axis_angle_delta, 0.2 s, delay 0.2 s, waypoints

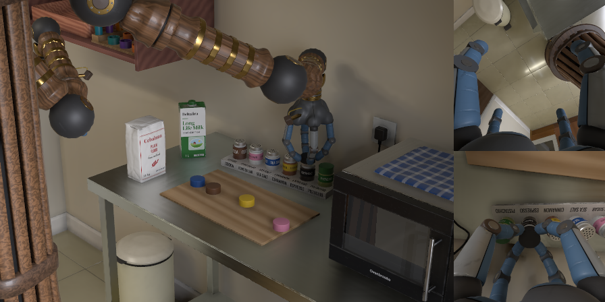R 761 -415 94, 0 0 -100, 80 60 0, 36, tips 0 -27 178, 28 0 178, 0 28 177, -28 0 177. L 439 271 162, 0 0 -100, 0 -100 0, 195, tips 0 110 179, 110 0 179, 0 -110 179, -110 0 179. Camera -1085 -1247 988, 79 47 -40, 52 -86 0

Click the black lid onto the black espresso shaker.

right position: -0.1 0.0 -2.1; rotation: -0.63 -0.64 -0.43 0.1; gripper: 2.1; thumb: 0.0 2.2 -1.1; index: -3.2 0.0 -1.9; middle: 0.0 -3.1 -1.8; ring: 3.1 0.1 -1.9
left position: 0.0 0.0 0.0
